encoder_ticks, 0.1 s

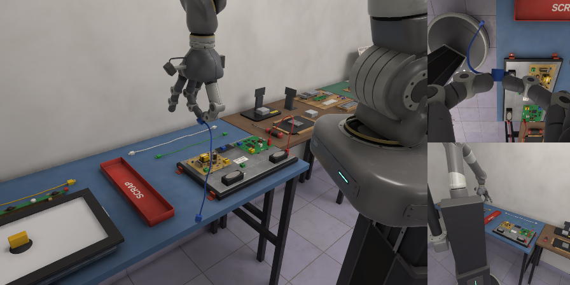R joints -7 12 -43 127 -1 52 1, 398 -216 1145, 0 0 -100, 52 -86 0, 10, tips 0 -19 158, 30 104 172, 0 14 160, -30 104 171. Torso joints 919. Base. Camera 436 501 1447, -9 -88 -46, -100 9 3
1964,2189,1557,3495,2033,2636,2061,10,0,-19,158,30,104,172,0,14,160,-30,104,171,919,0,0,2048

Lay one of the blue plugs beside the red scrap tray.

1964,2189,1556,3495,2032,2636,2062,0,0,-16,156,30,104,172,0,10,158,-30,104,172,919,0,0,2048
